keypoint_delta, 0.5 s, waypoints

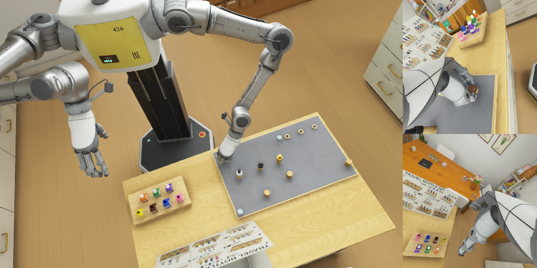R -374 706 369, 0 100 0, 5 0 -100, 104, tips 9 -10 133, 25 112 135, 7 113 135, -11 113 131. L -46 1221 580, -1 100 0, 59 0 81, 18, tips 16 -32 134, 26 -67 135, 7 -65 136, -11 -43 71. Base. Camera 1253, -11 86 50, 99 13 0

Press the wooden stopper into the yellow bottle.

R500500500 L500493499490500486510500515t501485496i499507498m500507498r500500497 B500500500
